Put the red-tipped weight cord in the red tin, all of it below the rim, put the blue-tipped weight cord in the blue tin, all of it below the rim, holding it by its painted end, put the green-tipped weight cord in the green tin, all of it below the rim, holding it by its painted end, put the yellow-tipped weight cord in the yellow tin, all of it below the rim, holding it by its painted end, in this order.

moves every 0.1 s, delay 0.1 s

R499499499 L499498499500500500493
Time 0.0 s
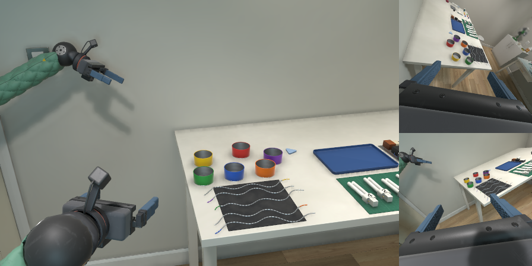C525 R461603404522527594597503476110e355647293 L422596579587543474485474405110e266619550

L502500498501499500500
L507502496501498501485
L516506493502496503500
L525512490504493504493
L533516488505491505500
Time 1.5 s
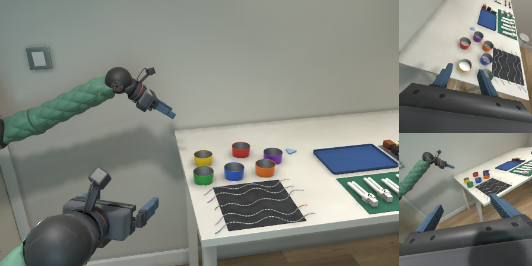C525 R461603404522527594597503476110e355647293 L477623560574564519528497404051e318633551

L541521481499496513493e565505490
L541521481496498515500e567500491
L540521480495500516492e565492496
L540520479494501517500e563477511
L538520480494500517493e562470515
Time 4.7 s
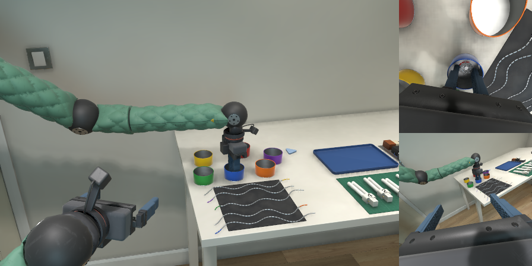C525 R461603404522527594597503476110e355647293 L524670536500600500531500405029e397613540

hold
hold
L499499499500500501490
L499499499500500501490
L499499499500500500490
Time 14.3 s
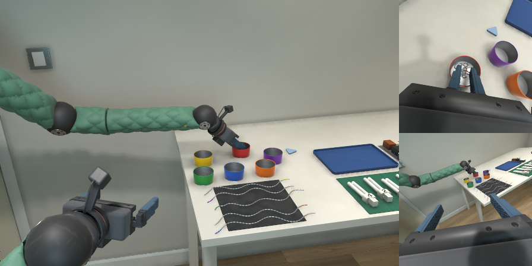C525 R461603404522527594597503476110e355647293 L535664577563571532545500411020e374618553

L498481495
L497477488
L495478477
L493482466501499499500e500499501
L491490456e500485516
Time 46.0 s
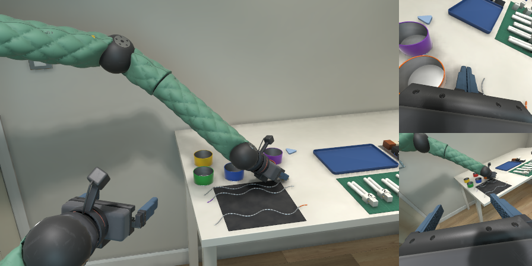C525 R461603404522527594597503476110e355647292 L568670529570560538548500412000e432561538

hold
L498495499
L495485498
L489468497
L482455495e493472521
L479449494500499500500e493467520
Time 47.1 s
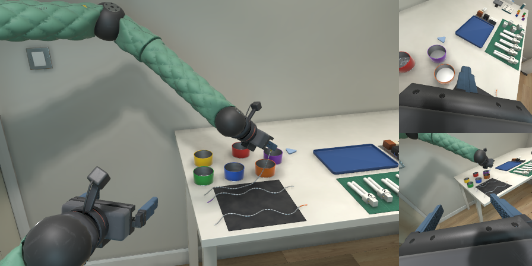C525 R461603404522527594597503476110e355646292 L554634525567561542553500415000e422534559

L479447492500494501500e494476508
L478446493500494501500e494476508
L478448493500495501500e494478506
L479448494500494500500e494477505
L480448495499494500500e493477505
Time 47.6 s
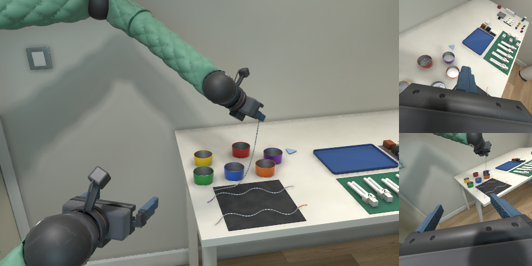C525 R461603404522527594597503476110e355647292 L543606522562562549561500421000e415520566

L481447499499494501500
L482446505500494501500
L483449510500494501500e490480506
L482454516500494501500e488483508
L480462520500494501500e485486510
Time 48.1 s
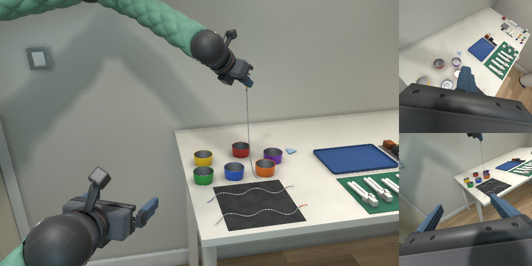C525 R461603404522527594597503476110e355646292 L533579525556563554570500428000e407508573

L476477525500494500500
L472488528500494500500
L468495532499494501500
L466498535499494501500e473504518
L466498534500494500500e474504516
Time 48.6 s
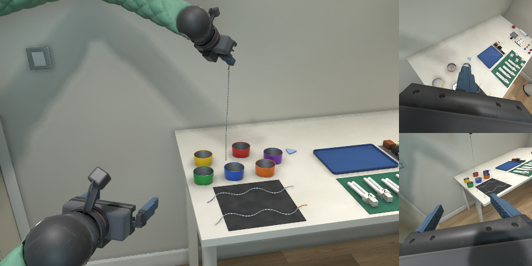C525 R461603404522527594597503476110e355646292 L519571541549564559577500436000e391507584

L467497532500494500500e474504515
L471498528500494501500e477505513
L476499524500495501500e483505509
L480499520500496500500e486504507
L483498517500497500500
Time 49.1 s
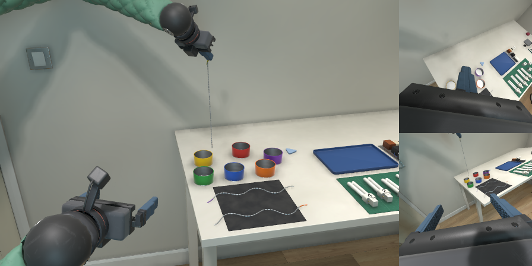C525 R461603404522527594597503476110e355646292 L504571557543565563583500444000e376509592

L487497512500498500500
L490498508
L493498504500499500500
hold
hold
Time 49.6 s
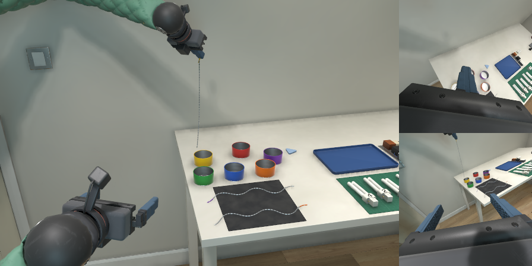C525 R461603404522527594597503476110e355646292 L499571563541565564584500446000e372510594

L499498499
hold
hold
hold
hold
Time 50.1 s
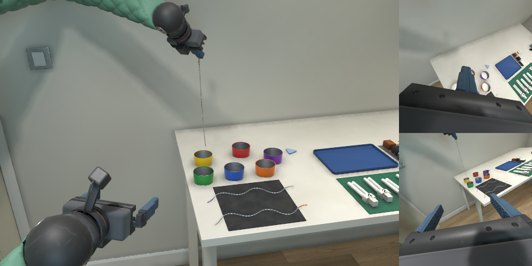C525 R461603404522527594597503476110e355646292 L499571563541565564585500447000e371510594

L499498498
L500497497
hold
L499498498
hold
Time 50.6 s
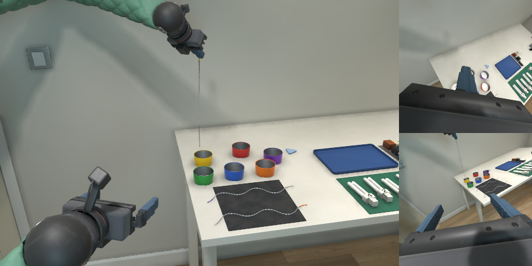C525 R461603404522527594597503476110e355646292 L499571563541565564585500447000e372510594

hold
hold
hold
hold
L498505499
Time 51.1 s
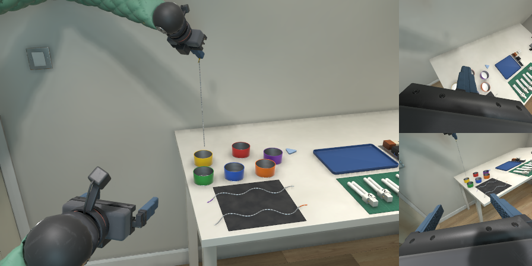C525 R461603404522527594597503476110e355646292 L499571563541565564585500447000e372510594

L498514499
L498527499
L498538499e512509496
L498546500e513511496
L499548499e517515494
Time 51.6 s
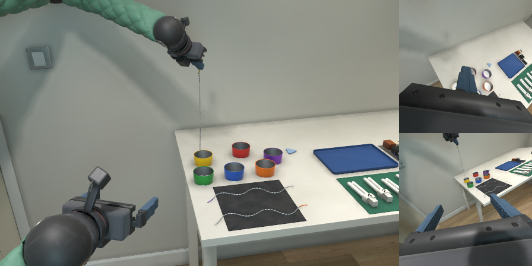C525 R461603404522527594597503476110e355646292 L499586563541565564585500447000e375515593

L499549498e517516494
L498550498e518518493
L498549499e519518492
L499549499e519519492
L499549499e521519490
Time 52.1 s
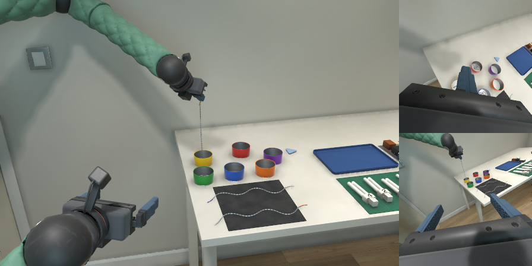C525 R461603404522527594597503476110e355646292 L499614563541565564585500447000e382524590

L498550499e521520489
L499549498e520522489
L499548499e520523488
L499548499e520525487
L498548499e520525486
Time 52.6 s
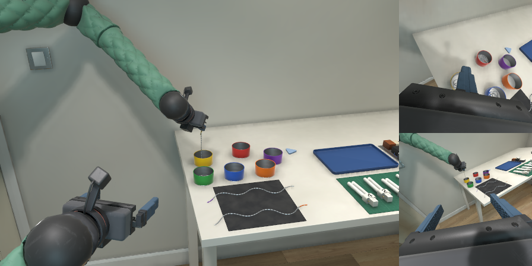C525 R461603404522527594597503476110e355647292 L499642563541565564585500447000e391535585

L499543498e519523486
L499536498e516522487
L499525498e513517489
L498515499
L499505499
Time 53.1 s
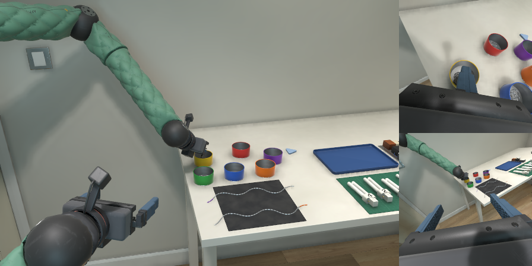C525 R461603404522527594597503476110e355646292 L499663563541565564585500447000e396544580

hold
hold
hold
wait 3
L499498500
hold
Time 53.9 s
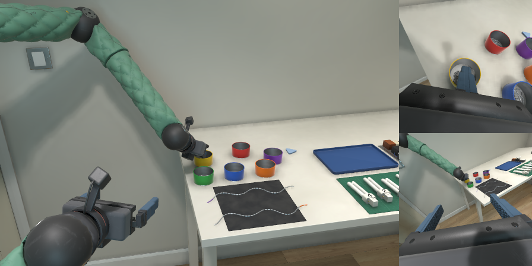C525 R461603404522527594597503476110e355646292 L499664563541565564585500447000e397544580

hold
hold
L499497499500500500520
hold
hold
hold
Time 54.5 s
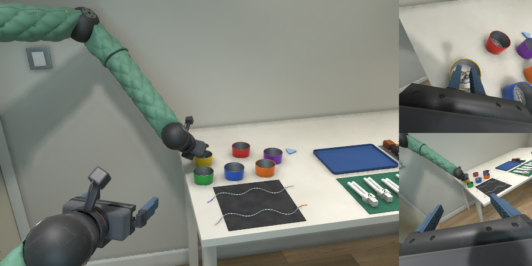C525 R461603404522527594597503476110e355646292 L499664563541565564585500447020e396544580

L500496499
L500491499
L498483498
L496474496
L494468491500500500540e497485504
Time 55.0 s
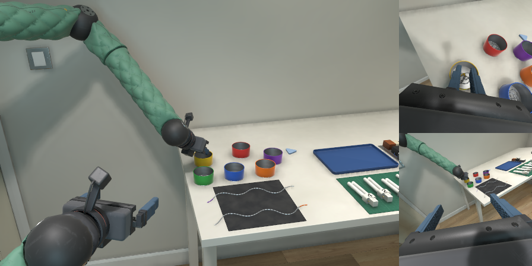C525 R461603404522527594597503476110e355646292 L498657563541565564584500446020e394541582

L491462486500500500540
L488461481500500500540
L486461478500500500540
L486465477501500500540e498488502
L487469478501500500530e501489500
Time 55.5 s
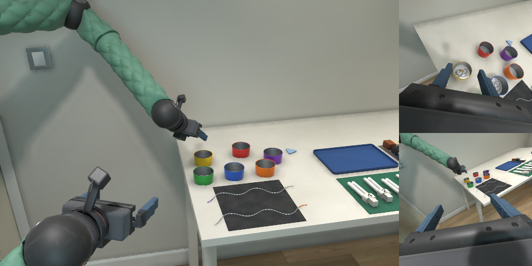C525 R461603404522527594597503476110e355646292 L492637553541565564584500446060e389533587

L490476484e503490499
L492484489e502496499
L496489493e504498498
Le504500498
hold
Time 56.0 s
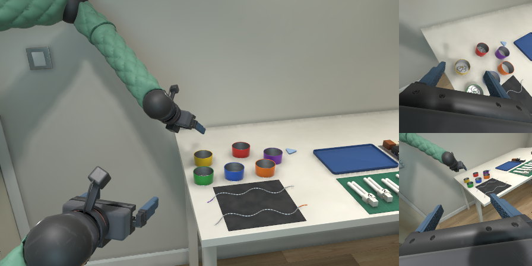C525 R461603404522527594597503476110e355647292 L489630548541565564584500446090e388529587

L499497499
hold
hold
hold
hold
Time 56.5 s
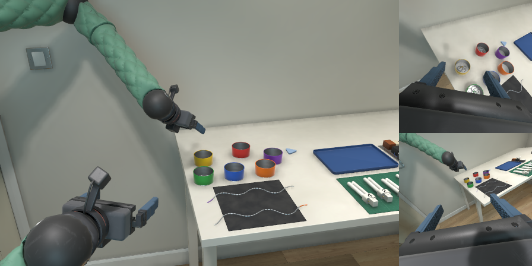C525 R461603404522527594597503476110e355647292 L489630548541565564584500446090e387529587

hold
hold
hold
hold
hold
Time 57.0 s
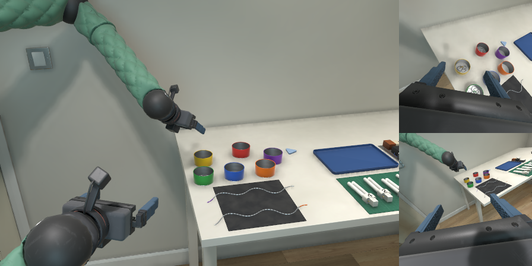C525 R461603404522527594597503476110e355647292 L489630548541565564584500446090e387529587

done
